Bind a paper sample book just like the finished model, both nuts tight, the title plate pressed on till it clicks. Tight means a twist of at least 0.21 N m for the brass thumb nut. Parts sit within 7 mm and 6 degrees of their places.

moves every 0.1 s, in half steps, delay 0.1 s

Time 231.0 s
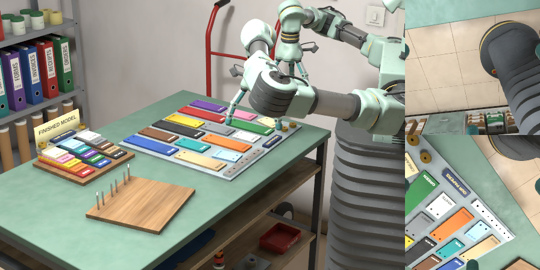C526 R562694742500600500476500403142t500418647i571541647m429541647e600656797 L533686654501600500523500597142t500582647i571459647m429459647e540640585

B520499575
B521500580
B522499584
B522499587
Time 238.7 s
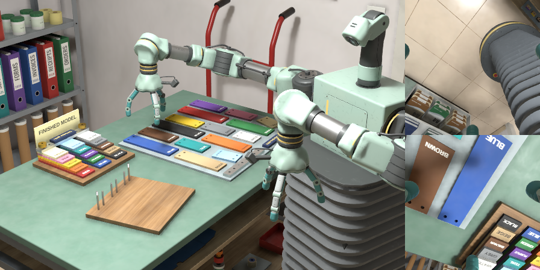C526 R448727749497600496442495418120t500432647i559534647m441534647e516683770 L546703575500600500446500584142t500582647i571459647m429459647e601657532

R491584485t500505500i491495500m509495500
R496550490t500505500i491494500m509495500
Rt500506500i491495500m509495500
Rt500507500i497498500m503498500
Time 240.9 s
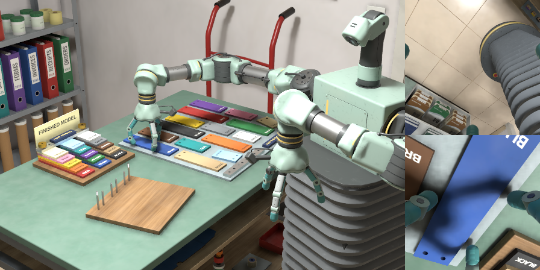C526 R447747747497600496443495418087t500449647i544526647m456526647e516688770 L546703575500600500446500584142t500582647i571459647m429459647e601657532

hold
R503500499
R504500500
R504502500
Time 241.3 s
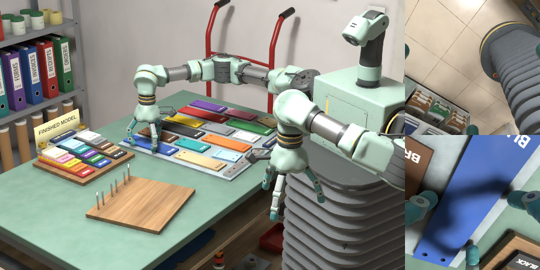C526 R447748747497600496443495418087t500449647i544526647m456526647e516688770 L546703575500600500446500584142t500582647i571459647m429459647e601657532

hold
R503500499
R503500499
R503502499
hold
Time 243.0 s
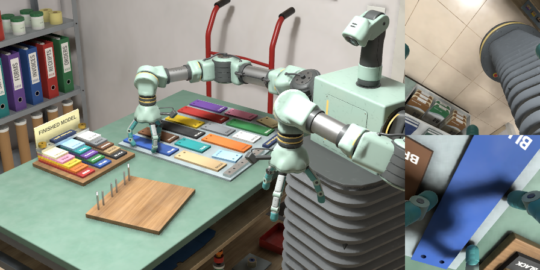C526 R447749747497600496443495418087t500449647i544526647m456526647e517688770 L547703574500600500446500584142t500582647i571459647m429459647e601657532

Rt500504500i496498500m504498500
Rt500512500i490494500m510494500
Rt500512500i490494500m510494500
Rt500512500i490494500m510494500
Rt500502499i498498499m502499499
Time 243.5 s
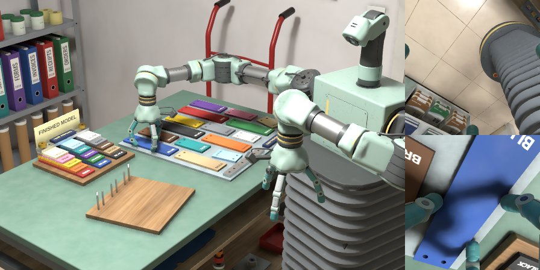C526 R447749747497600496443495418070t500455647i536522647m464522647e517688770 L547703575500600500446500584142t500582647i571459647m429459647e601657532

Rt500505499i495496499m505496499
Rt500507498i494495498m506495498
hold
Rt500511498i492494498m508494498
hold
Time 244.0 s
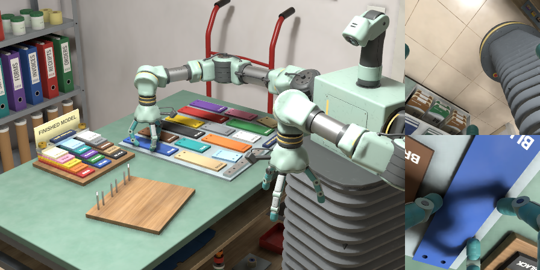C526 R447749747497600495443494418063t500455646i531520645m469520645e517688770 L546703575500600500446500584142t500582647i571459647m429459647e601657532

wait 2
R503496499t500510499i497495500m503495500
R503486499i498495500m501496500
R503462499t500509499i499496500
R503436499t500508499i499496499m501496499
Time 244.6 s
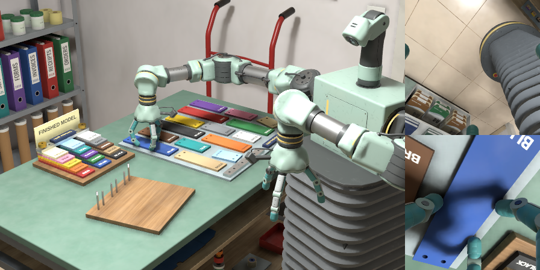C526 R447748747497600495443494418062t500455646i530521646m470520646e517688770 L546703575500600500446500584142t500582647i571459647m429459647e601657532

R505416498t500507499
R504408495i500496499m500496499
R505408478500498500500
R502412453m500497500
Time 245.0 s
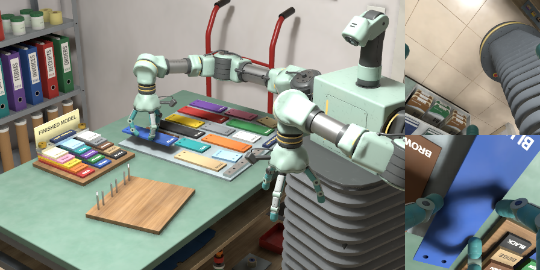C526 R447734747496600495443494418062t500455646i530521646m470521646e516685770 L547703575500600500446500584142t500582647i571459647m429459647e601657532

R504438408500494500500i500497500
R504466372500492500500
R505490344499490502500
R506496337497490501500
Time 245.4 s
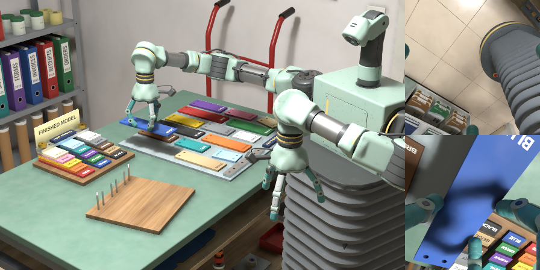C526 R447725731497600495447494416062t500456646i530521646m470521646e509686762 L546703575500600500446500584142t500582647i571459647m429459647e601657532

R506496337497490501500
R506496337497490501500e442506410
R506496337497490501500e444502402
R506496337497490501500e448494398
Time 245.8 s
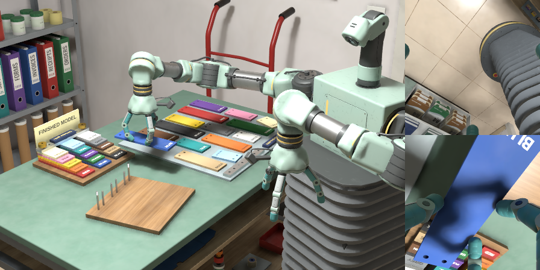C526 R447725702496600494452493413062t500456646i530521646m470521646e499687748 L546703574501600500446500584142t500582647i571459647m429459647e601657532

R506496337497490501500e450494388
R506496337497490501500
R506496337497490501500
R506498346497490501500e469492374
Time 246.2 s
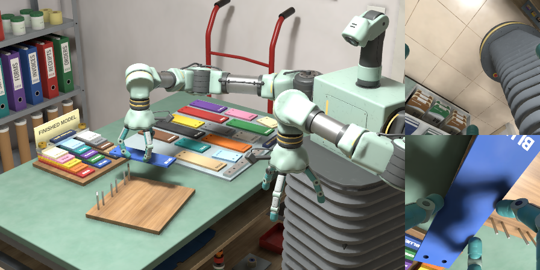C526 R448725673497600492457492410062t500456646i530521646m470521646e491686728 L546703574500600500446500584142t500582647i571459647m429459647e601657532

R506514379497492501500e481500401
R506530420e489508433
R506542461499498502500e497524466
R504542486e500528485
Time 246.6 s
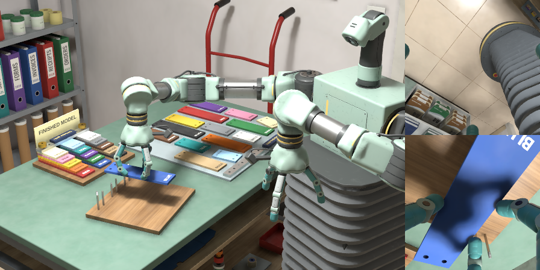C526 R448728653497600492461491408062t500456646i530521646m470521646e488687715 L546703574500600500446500584142t500582647i571459647m429459647e601657532

R503526499e502526494
Re502514496
hold
hold
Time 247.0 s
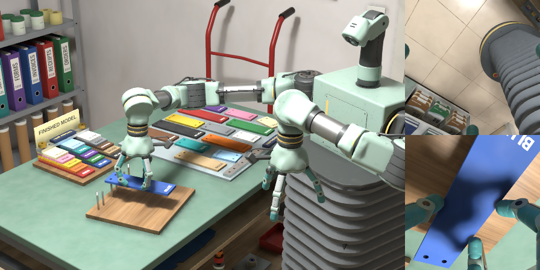C526 R448733652496600491461490408062t500456646i530521646m470521646e489690715 L546703575500600500446500584142t500582647i571459647m429459647e601657532

hold
R502496501
hold
R502498501
R504500502
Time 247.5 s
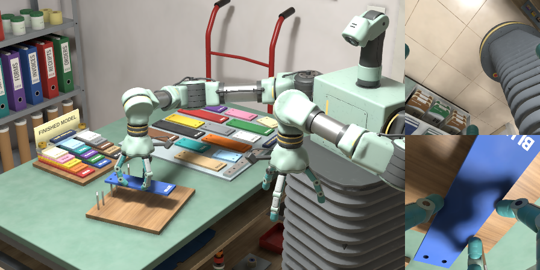C526 R448733652496600491461491408062t500456646i530521646m470521646e489690715 L546703574500600500446500584142t500582647i571459647m429459647e601657532

R504502502
R504504502
R503504499
R503504499
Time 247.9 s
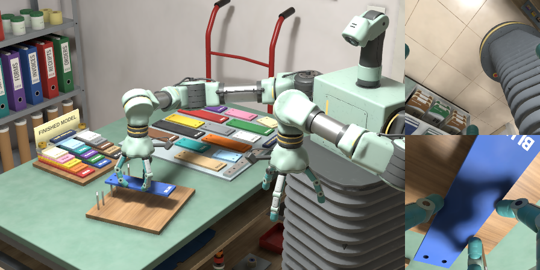C526 R448734652496600491461491408062t500456646i530521646m470521646e489690715 L546703574500600500446500584142t500582647i571459647m429459647e601657532

R503502499
R504500502
hold
hold
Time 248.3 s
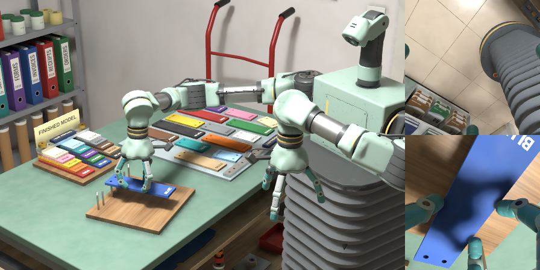C526 R448735652496600491461491408062t500456646i530521646m470521646e489691715 L546703574500600500446500584142t500582647i571459647m429459647e601657532

hold
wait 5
R502516501
R502536501
R504552502
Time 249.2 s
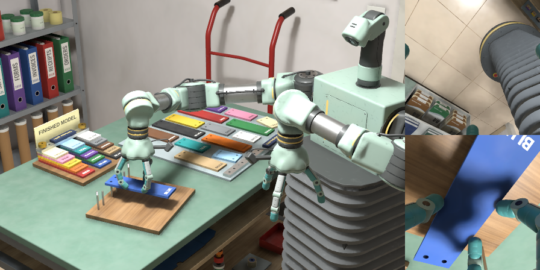C526 R448738652496600491461491408062t500456646i530521646m470521646e489693715 L547703574500600500446500584142t500582647i571459647m429459647e601657532

R504552502
R502538501
R502524501t500506500m499497500
R503508499t500504500i503498500m497498500
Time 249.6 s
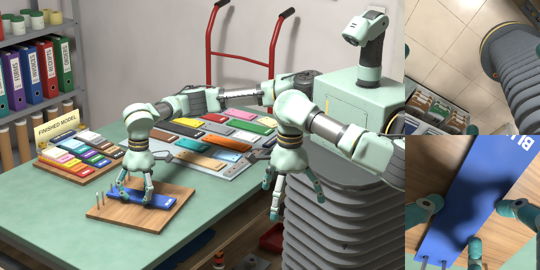C526 R448746652496600491461491408062t500456647i530521646m470521646e490697715 L546703574500600500446500584142t500582647i571459647m429459647e601657532

R504504500t500499500i508501501m492501501
Rt500497500i511503501m489503501
Rt500496499i510503500m490503500
R502498501t500496500i506502500
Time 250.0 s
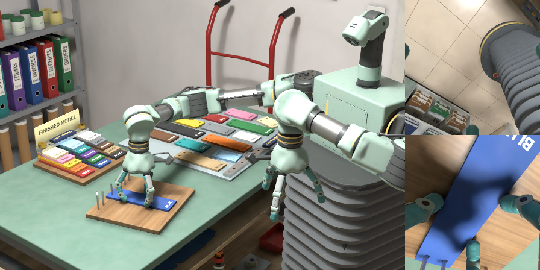C526 R448747652496600491461491408076t500454646i539523647m461523647e490698715 L547703574500600500446500584142t500582647i571459647m429459647e601657532

Rt500497500
Ri501500500m499500500
R502492501t500498500
R502470501
R502444501t500499500
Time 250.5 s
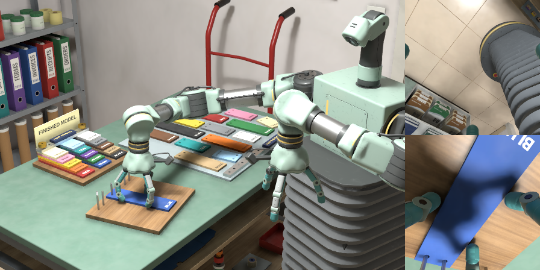C526 R448746652496600492461491408082t500451646i542524647m458524646e490697715 L546703574500600500446500584142t500582647i571459647m429459647e601657532

R504420502t500501500
R506412507
R512414529
R519426562500502500500
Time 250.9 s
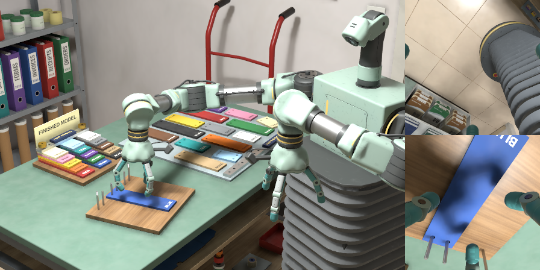C526 R448734653496600491461490408081t500451646i542524647m458524646e489689716 L546703574500600500446500584142t500582647i571459647m429459647e601657532

R530450604
R537476633500504500500
R543492651501506498500
R544498653501506498500t500499500
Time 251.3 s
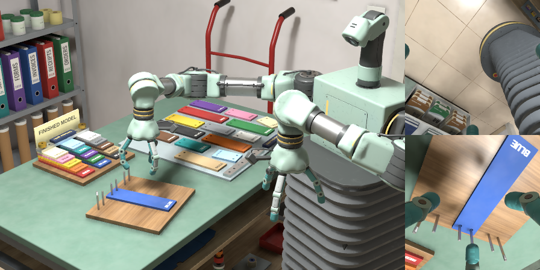C526 R453726671495600491460490409081t500451646i542524647m458524646e494686736 L547703574500600500446500584142t500582647i571459647m429459647e601657532

R544498653501506498500
R543498651501506498500
R544498653503506499500
R544498653503506499500i501501500m499501500
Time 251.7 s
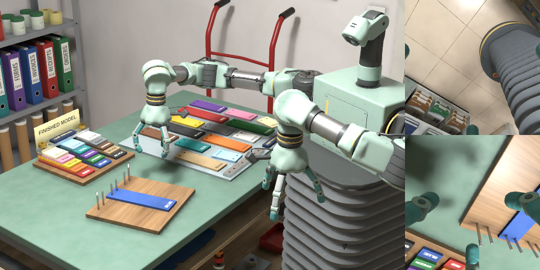C526 R460726698496600492456491411082t500451646i542524647m458524646e506685759 L546703575500600500446500584142t500582647i571459647m429459647e601657532

R544496653503506499500
R545498651
R545496651501506498500
R544498653t500499500
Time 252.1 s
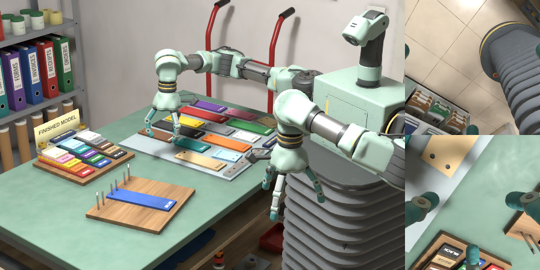C526 R468726725496600493453492412083t500451646i543525647m457525646e524681777 L546703575500600500446500584142t500582647i571459647m429459647e601657532

R544496653503506499500
R544496653503506499500
R545496651503506499500e592476543
R544498653503506499500i501501500m499500500e583484535
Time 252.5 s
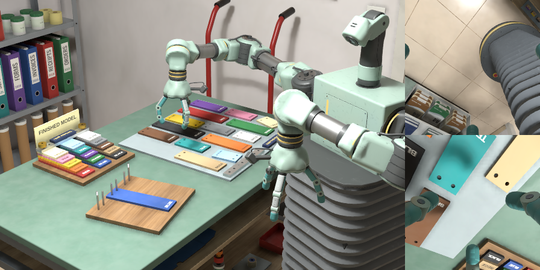C526 R475726752496600494450493414084t500450646i543525647m457525646e543675787 L546703575500600500446500584142t500582647i571459647m429459647e601657532

R542498652502506501500e575486527
R542498652502506501500
R545498651502506501500
R545496651503506499500t500499500i501500500m499501500
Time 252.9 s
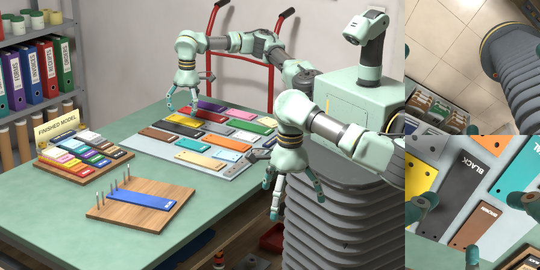C526 R482726778496600494447493415084t500450646i543525647m456525646e556672791 L546703575500600500446500584142t500582647i571459647m429459647e601657532

R545496651503506499500
R542500648503506499500e516492503
R536522626
R529544597
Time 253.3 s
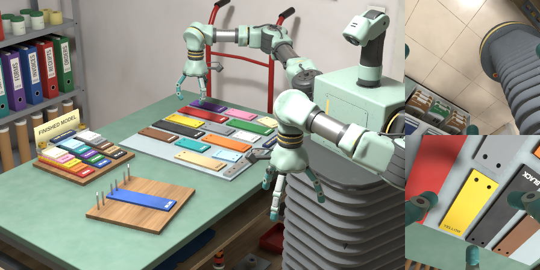C526 R490727805497600495444494417086t500449646i544525647m456526646e561670792 L546703575500600500446500584142t500582647i571459647m429459647e601657532

R517562553502502501500
R510564524
R503546503
hold
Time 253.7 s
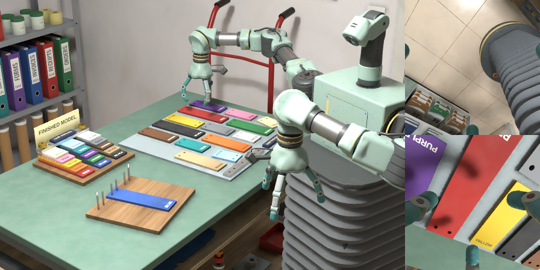C526 R492737815496600495443494418086t500449646i544525647m456526646e561674793 L546703575500600500446500584142t500582647i571459647m429459647e601657532

hold
R503496497500500500500
hold
R503496499
hold
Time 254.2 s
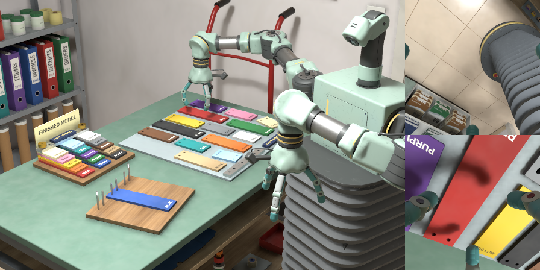C526 R492739815497600495443494418086t500449646i544525647m456526646e561674793 L546703575500600500446500584142t500582647i571459647m429459647e601657532

R503508497
R505528493
R508546492
R506550496
R503540497e493524501
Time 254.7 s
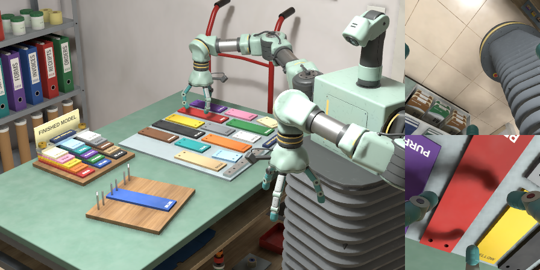C526 R493745814497600495443494418086t500449646i544525647m456526646e561677793 L546703574500600500446500584142t500582647i571459647m429459647e601657532

R503524499e496520500
hold
R503502499
R503500499
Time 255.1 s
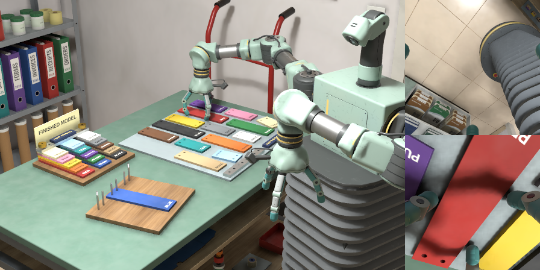C526 R493749814497600496443495418086t500449646i544525647m456526646e561679793 L546703574500600500446500584142t500582647i571459647m429459647e601657532

Rt500504500i496498500m504498500
Rt500512500i490494500m511494500
Rt500512500i490494500
Rt500512500i490495500m510494500
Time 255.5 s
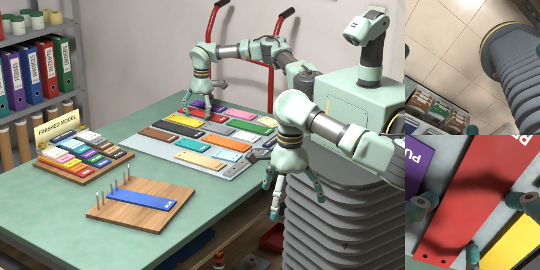C526 R493749814497600496443495418074t500454646i539522647m462522647e561679793 L547703575500600500446500584142t500582647i571459647m429459647e601657532

Rt500502500i498498500m501498500
Rt500505499i495496499m504496499
Rt500508499i493494498m507495498
Rt500508499
